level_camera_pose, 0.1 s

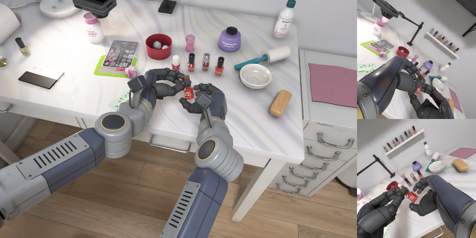R 37 486 431, -59 43 68, 76 0 65, 36, tips 15 21 124, 25 71 125, 6 73 125, -10 40 66, -21 39 59. L 13 452 447, 85 32 41, 43 2 -90, 9, tips 27 -34 124, 20 -63 125, 5 -53 120, -10 -43 56, -22 -42 51. Camera 585, 1 81 59, 100 -1 0
R509621358441543568576500565036t500500500i500500500m500500500r500500500l500500500 L503613362585532541543502410009t500500500i500500500m500500500r500500500l500500500

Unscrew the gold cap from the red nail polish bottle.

R510621358431544558565501576039t500499500i499503500 L503613362585532541543501410000t492483494i501515495m501500499
